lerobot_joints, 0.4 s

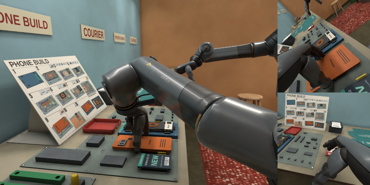R joints 131 137 -142 117 -70 43 -172, 455 -326 910, 4 52 -85, 100 -8 0, 96, tips 17 -13 122, 29 106 123, 6 107 125, -18 107 121. L joints 45 53 -38 104 94 -74 -38, 549 107 819, -2 -2 -100, -7 100 -1, 73, tips 17 -2 124, 28 -92 125, 6 -92 124, -14 -43 56. Torso joints 522. Base. Camera 404 633 1083, 26 -94 -21, -97 -26 -3
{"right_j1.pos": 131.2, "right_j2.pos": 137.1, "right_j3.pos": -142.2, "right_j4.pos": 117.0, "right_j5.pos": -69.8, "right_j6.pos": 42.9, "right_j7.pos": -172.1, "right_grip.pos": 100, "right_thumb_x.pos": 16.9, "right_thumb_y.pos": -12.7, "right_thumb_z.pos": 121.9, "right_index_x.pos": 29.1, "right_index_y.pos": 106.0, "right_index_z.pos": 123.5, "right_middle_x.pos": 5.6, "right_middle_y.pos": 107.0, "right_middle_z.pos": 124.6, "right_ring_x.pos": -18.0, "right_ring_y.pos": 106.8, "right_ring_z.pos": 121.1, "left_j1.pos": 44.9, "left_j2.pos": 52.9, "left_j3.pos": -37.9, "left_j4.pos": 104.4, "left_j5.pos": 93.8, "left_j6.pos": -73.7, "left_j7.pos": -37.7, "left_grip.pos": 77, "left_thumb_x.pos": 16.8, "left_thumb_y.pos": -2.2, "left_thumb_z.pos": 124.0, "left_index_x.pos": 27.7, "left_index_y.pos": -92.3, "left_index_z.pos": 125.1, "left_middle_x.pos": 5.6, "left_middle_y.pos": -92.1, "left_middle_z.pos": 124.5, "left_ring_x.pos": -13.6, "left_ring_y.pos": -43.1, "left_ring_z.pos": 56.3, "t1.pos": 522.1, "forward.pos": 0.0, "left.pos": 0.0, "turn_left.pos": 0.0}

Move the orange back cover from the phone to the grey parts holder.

{"right_j1.pos": 131.2, "right_j2.pos": 137.1, "right_j3.pos": -142.2, "right_j4.pos": 117.0, "right_j5.pos": -69.8, "right_j6.pos": 42.9, "right_j7.pos": -172.1, "right_grip.pos": 100, "right_thumb_x.pos": 16.8, "right_thumb_y.pos": -12.7, "right_thumb_z.pos": 121.9, "right_index_x.pos": 29.1, "right_index_y.pos": 105.9, "right_index_z.pos": 123.5, "right_middle_x.pos": 5.6, "right_middle_y.pos": 107.0, "right_middle_z.pos": 124.6, "right_ring_x.pos": -18.0, "right_ring_y.pos": 106.8, "right_ring_z.pos": 121.1, "left_j1.pos": 44.9, "left_j2.pos": 52.7, "left_j3.pos": -38.0, "left_j4.pos": 104.3, "left_j5.pos": 93.8, "left_j6.pos": -73.7, "left_j7.pos": -37.6, "left_grip.pos": 84, "left_thumb_x.pos": 16.5, "left_thumb_y.pos": 1.7, "left_thumb_z.pos": 123.7, "left_index_x.pos": 27.8, "left_index_y.pos": -95.9, "left_index_z.pos": 125.0, "left_middle_x.pos": 5.6, "left_middle_y.pos": -95.5, "left_middle_z.pos": 124.3, "left_ring_x.pos": -13.5, "left_ring_y.pos": -43.2, "left_ring_z.pos": 56.2, "t1.pos": 522.0, "forward.pos": 0.1, "left.pos": 0.0, "turn_left.pos": 0.0}
